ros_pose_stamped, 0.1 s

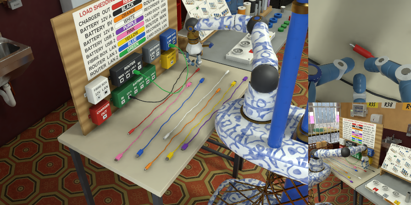R 540 -278 52, 1 -16 -99, -1 99 -16, 15, tips 0 -16 146, 13 8 146, -13 8 146. Base. Camera -273 1089 975, 52 -61 -60, -80 -60 -8
pose: {position: {x: 0.5397, y: -0.2784, z: 0.0519}, orientation: {x: -0.007, y: 0.997, z: -0.082, w: 0.006}}
gripper: {position: 0.0152}
thumb: {thumb_x: 0.0000, thumb_y: -0.0164, thumb_z: 0.1462}
index: {index_x: 0.0133, index_y: 0.0077, index_z: 0.1459}
middle: {middle_x: -0.0131, middle_y: 0.0075, middle_z: 0.1457}
base: {forward: 0.0000, left: 0.0000, turn_left: 0.000}

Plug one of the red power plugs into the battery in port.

pose: {position: {x: 0.5365, y: -0.2786, z: 0.0476}, orientation: {x: -0.010, y: 0.997, z: -0.082, w: 0.007}}
gripper: {position: 0.0199}
thumb: {thumb_x: 0.0000, thumb_y: -0.0178, thumb_z: 0.1470}
index: {index_x: 0.0156, index_y: 0.0092, index_z: 0.1470}
middle: {middle_x: -0.0157, middle_y: 0.0089, middle_z: 0.1468}
